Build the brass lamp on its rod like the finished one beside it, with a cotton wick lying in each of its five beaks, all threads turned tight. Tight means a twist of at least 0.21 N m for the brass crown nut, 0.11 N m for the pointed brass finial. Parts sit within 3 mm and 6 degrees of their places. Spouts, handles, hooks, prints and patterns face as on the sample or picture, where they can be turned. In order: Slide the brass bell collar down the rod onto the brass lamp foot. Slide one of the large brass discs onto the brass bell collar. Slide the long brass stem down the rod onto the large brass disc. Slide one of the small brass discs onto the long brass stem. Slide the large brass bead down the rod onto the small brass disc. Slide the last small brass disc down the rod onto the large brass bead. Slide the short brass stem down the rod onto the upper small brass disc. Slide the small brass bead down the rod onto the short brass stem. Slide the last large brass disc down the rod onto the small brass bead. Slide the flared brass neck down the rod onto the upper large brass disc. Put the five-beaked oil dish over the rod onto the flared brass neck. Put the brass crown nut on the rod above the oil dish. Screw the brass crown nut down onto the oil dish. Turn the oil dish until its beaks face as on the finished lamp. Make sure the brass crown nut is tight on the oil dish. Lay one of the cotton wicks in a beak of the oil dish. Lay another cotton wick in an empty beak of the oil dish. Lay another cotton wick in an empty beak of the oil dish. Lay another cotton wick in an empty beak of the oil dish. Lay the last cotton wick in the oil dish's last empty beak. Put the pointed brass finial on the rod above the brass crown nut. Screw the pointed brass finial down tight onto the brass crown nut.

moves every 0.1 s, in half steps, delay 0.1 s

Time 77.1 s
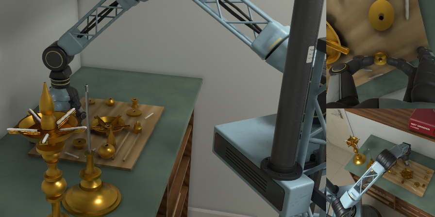C525 R422680585499600499424499434031t500471658i530603672m500525660r470597675e512539568

R501472499t500513494i500498501m500481491r500502499
R504452496i500498501m500480490
R516438482i500498501m500479489r500499501
R535432461t500514493i500498501r500498501
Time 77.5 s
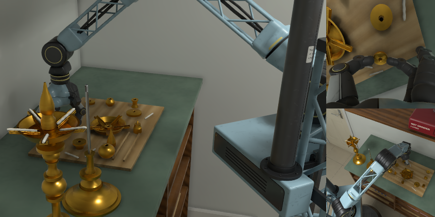C525 R422675585500600500424500434031t500472659i530601673m500525660r470600673e513536567

R550430443
R558428433t500515492i500497501m500477488r500497501
R558428430
R559428429i500497501m500476487r500498501
